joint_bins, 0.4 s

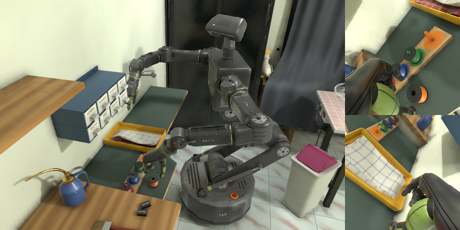R joints 89 19 -83 82 88 -58 -13, 540 43 852, 13 -4 -99, 29 96 0, 36, tips 15 12 124, 15 82 125, 6 44 74, -10 40 66, -21 39 60. L joints 77 98 -86 105 92 -43 -21, 408 504 787, 6 16 -98, -92 38 0, 37, tips 15 -11 125, 16 -82 126, 7 -44 74, -10 -41 64, -21 -39 58. Torso joints 262. Base. Camera 352 1298 1574, -3 -85 -53, -100 3 0

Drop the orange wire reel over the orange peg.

128 128 128 128 128 128 128 96 128 128 128 128 128 128 128 128 128 128 128 128 128 128 128 127 128 127 128 128 130 128 85 128 125 128 128 133 128 128 128 128 128 129 129 128 128 128 128 128 128 128
